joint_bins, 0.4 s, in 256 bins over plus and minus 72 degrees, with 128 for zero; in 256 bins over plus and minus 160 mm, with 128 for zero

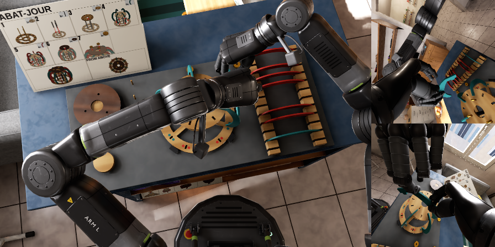R joints 95 5 -72 52 119 -85 -40, 490 81 338, -23 6 -97, -9 99 8, 0, tips 15 40 124, 24 54 125, 7 55 125, -10 43 56, -22 42 51. L joints 103 49 -72 116 99 -61 -21, 425 76 401, 45 -9 -89, -6 99 -12, 20, tips 15 -29 124, 24 -64 126, 6 -64 125, -10 -40 66, -21 -39 60. Torso joints 323. Base. Camera 138 190 1165, 27 1 -96, 0 -100 -1

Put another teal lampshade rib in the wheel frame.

128 128 128 129 128 128 128 0 128 128 128 128 128 128 128 128 128 128 128 128 128 128 128 128 128 128 128 128 128 129 54 128 128 128 128 128 128 128 128 128 128 128 128 128 128 128 128 128 128 128
